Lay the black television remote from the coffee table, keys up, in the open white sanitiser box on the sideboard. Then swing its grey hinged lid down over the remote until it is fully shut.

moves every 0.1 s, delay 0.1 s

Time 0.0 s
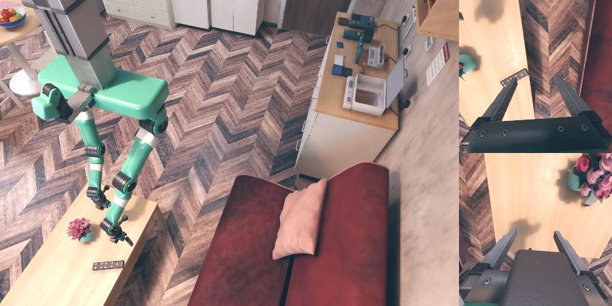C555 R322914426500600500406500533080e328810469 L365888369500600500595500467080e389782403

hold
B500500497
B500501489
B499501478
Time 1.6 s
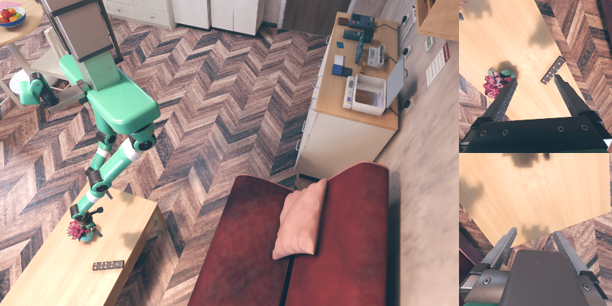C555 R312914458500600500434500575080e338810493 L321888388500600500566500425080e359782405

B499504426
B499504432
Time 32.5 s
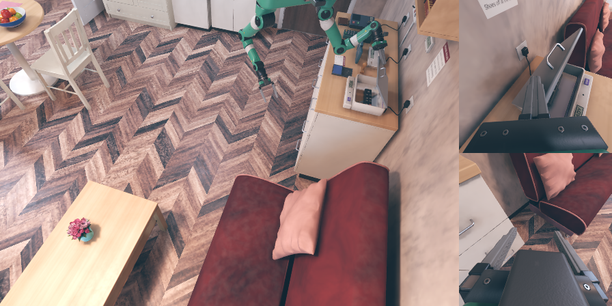C555 R583861615538560430408517465080e536790704 L754792625522552417403501475000e697799682

L458555514500495500500
L467555512500495500500
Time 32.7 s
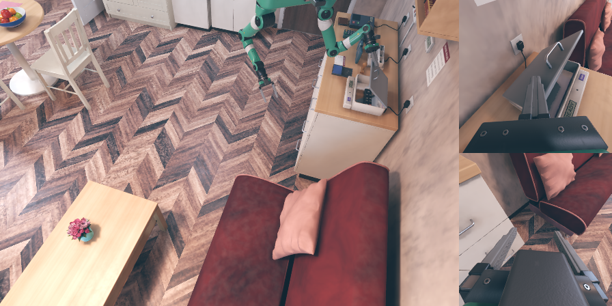C555 R583861615538560430408517465080e536790704 L747799628524551418404500472000e686805683

L474552509500496500500
L482545506500496500500
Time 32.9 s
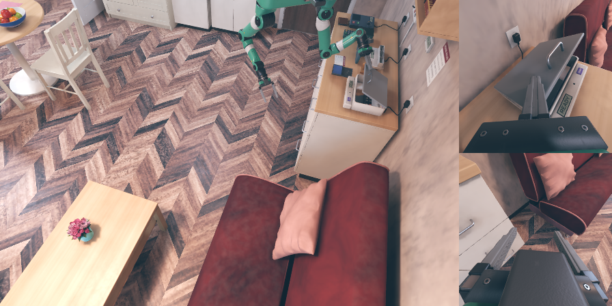C555 R583861615538560430408517465080e536790704 L741808630526551418405500469000e676809684

L488539504501497500500
L493532503
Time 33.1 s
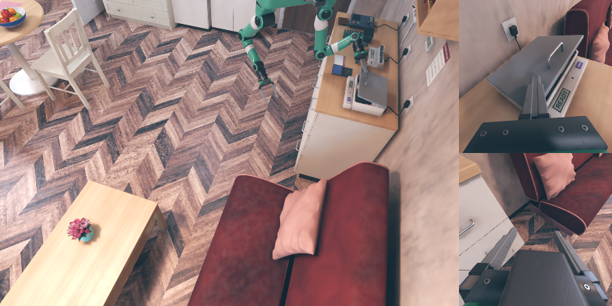C555 R583861615538560430408517465080e536790704 L738815631528551419405500467000e668810685

L496526502501498501500
L498522501
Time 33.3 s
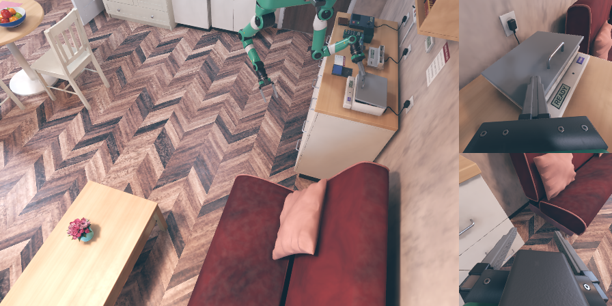C555 R583861615538560430408517465080e536790704 L736820631529551419406500466000e663811685

L498520501
L498516501
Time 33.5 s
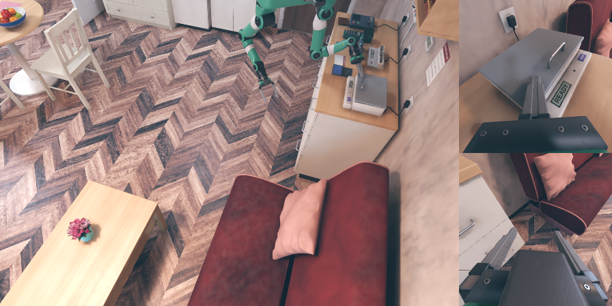C555 R584861615538560430408517465080e536790704 L736823631530551420406500465000e661811685

L497514501
L496508501
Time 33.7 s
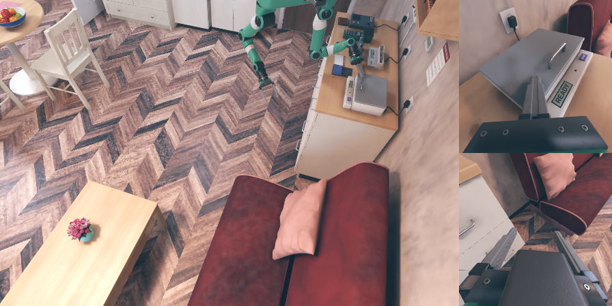C555 R584861615538560430408517465080e536790704 L737823631531549419406501465000e660811685

L495501501
L498501501500500500510
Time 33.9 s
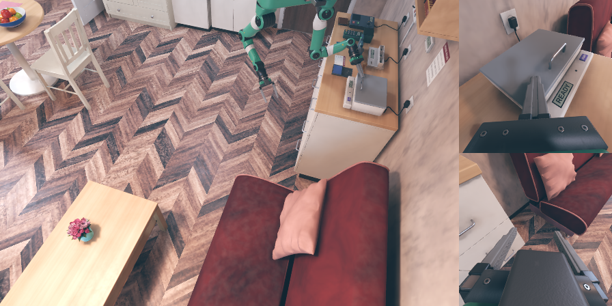C555 R584861615538560430408517465080e536790703 L737823632531549419406501465000e660811685

L499501500500500500505
L501501500499500499500
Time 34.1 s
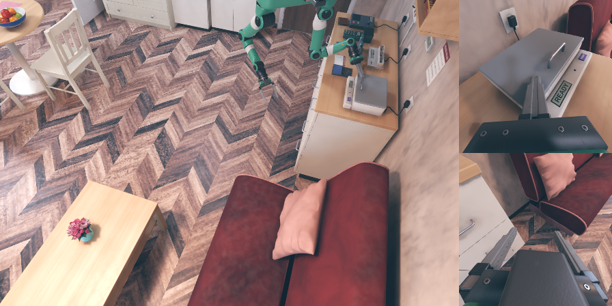C555 R584861615538560430408517465080e536790704 L736823632531550419406500465000e660811685

hold
hold
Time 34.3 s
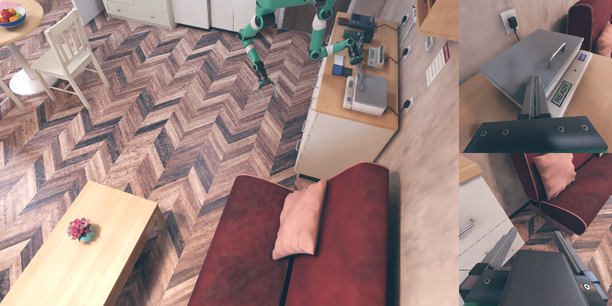C555 R583861615538560430408517465080e536790704 L736823632531549418406501465000e660811685

L499488502501500500540
L499474506501500500540
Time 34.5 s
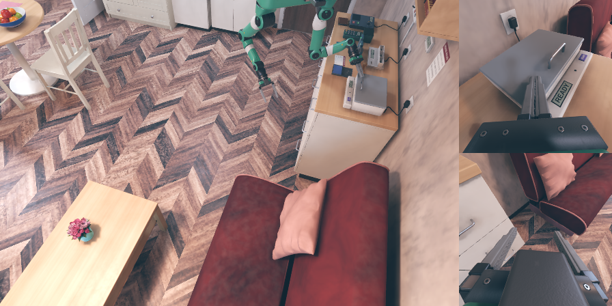C555 R583861615538560430408517465080e536790704 L736823632531548418406501465000e660811685

L504458516501500501540
L508451527502500502540
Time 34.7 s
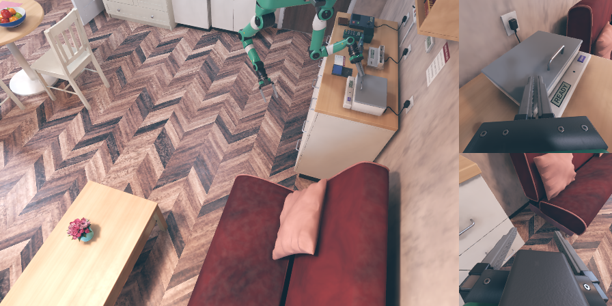C555 R583861615538560430408517465080e536790704 L736820633531549419407501465013e661811685

L511455533503500502540
L511463532503500502540
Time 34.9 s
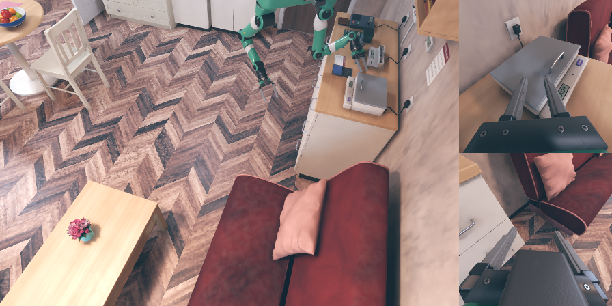C555 R583861615538560430408517465080e536790704 L737812637531550419407500464042e665811685

L508476523502500501531
hold
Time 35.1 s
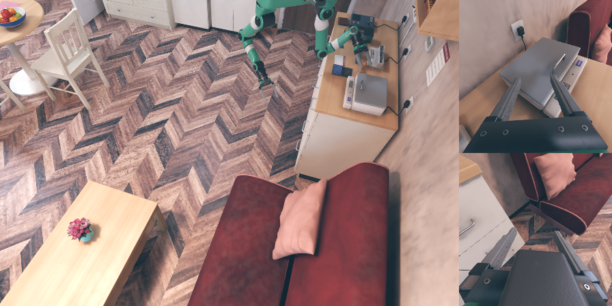C555 R583861615538560430408517465080e536790704 L739806642531552420407500464071e671810687

hold
hold
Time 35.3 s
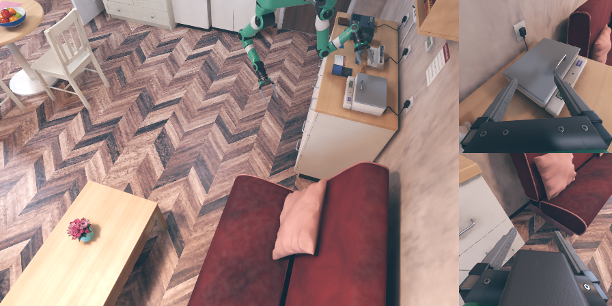C555 R583861615538560430408517465080e536790704 L740804644531552420407500464080e675809688

hold
hold
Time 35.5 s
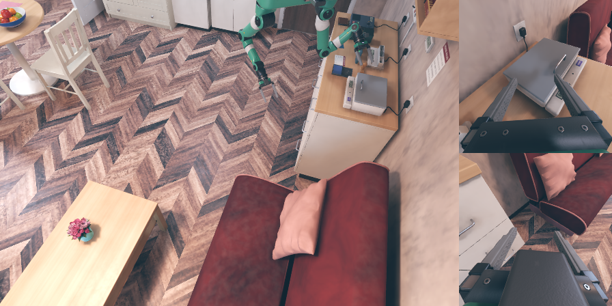C555 R583861615538560430408517465080e536790704 L740804644531552420407500464080e675809688

hold
hold
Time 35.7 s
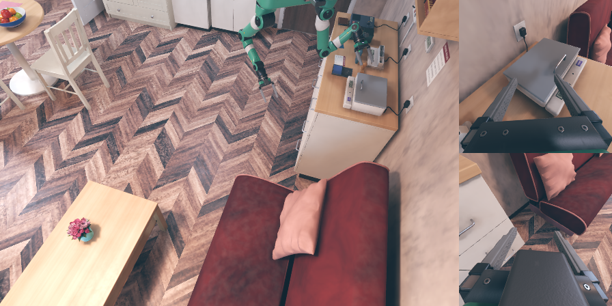C555 R583861615538560430408517465080e536790704 L740804644531552420407500464080e675809688

hold
hold
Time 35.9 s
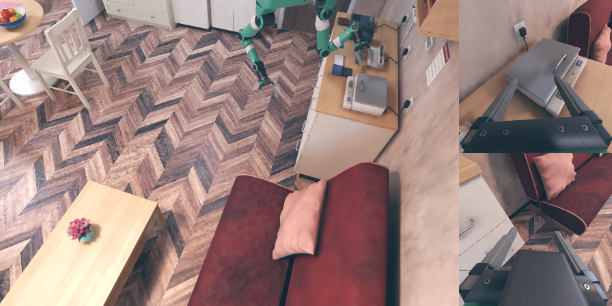C555 R583861615538560430408517465080e536790704 L740804644531552420407500464080e675809688

hold
hold
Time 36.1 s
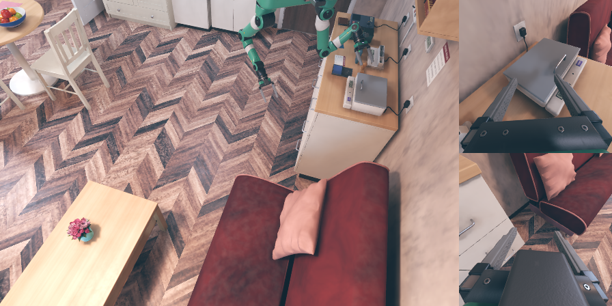C555 R583861615538560430408517465080e536790704 L740804644531552420407500464080e675809688

done
